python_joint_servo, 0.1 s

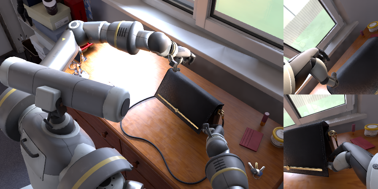R joints 103 63 -99 108 -133 18 -73, 685 -156 72, 10 80 -59, 97 -22 -13, 0, tips 12 31 104, 13 48 106, 5 37 62, -8 34 56, -18 33 50. L joints 129 28 -93 95 63 -68 61, 744 21 244, 12 -2 -99, -97 21 -12, 25, tips 13 -13 91, 14 -64 92, 5 -37 63, -8 -34 56, -18 -32 50. Torso joints 155. Camera 71 -494 994, 44 52 -73, 73 -68 -4
right.servo_j([1.801, 1.097, -1.733, 1.888, -2.319, 0.316, -1.277])
right.gripper.move(0.000)
right.move_thumb(0.012, 0.031, 0.104)
right.move_index(0.013, 0.048, 0.106)
right.move_middle(0.005, 0.037, 0.062)
right.move_ring(-0.008, 0.034, 0.056)
right.move_little(-0.018, 0.033, 0.050)
left.servo_j([2.250, 0.495, -1.622, 1.660, 1.102, -1.186, 1.069])
left.gripper.move(0.025)
left.move_thumb(0.013, -0.013, 0.091)
left.move_index(0.014, -0.064, 0.092)
left.move_middle(0.005, -0.037, 0.063)
left.move_ring(-0.008, -0.034, 0.056)
left.move_little(-0.018, -0.032, 0.050)
torso.move(0.155)

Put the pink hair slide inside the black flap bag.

right.servo_j([1.868, 1.121, -1.771, 1.930, -2.194, 0.340, -1.294])
right.move_thumb(0.012, 0.030, 0.104)
right.move_middle(0.005, 0.037, 0.063)
right.move_ring(-0.009, 0.034, 0.056)
left.servo_j([2.250, 0.618, -1.631, 1.719, 1.122, -1.192, 1.039])
left.gripper.move(0.018)
left.move_thumb(0.014, -0.017, 0.091)
left.move_index(0.014, -0.059, 0.092)
left.move_middle(0.005, -0.036, 0.063)
left.move_ring(-0.009, -0.034, 0.056)
